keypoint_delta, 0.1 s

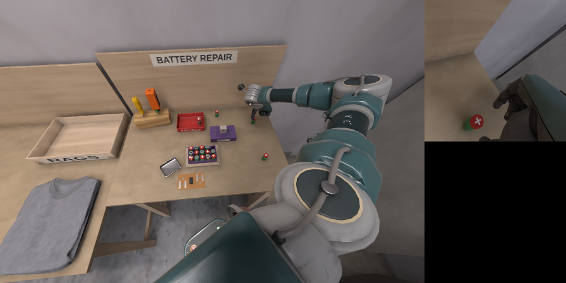R 253 586 563, 0 100 0, 84 1 55, 29, tips 15 17 124, 15 77 125, 7 44 74, -10 40 66, -21 40 59. Base. Head -35 56. Camera 657, 0 83 55, 100 0 0

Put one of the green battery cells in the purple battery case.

R500500500505500502496500499t500500500i500499500m499500499r500500500l500500500 B500500500 E501500
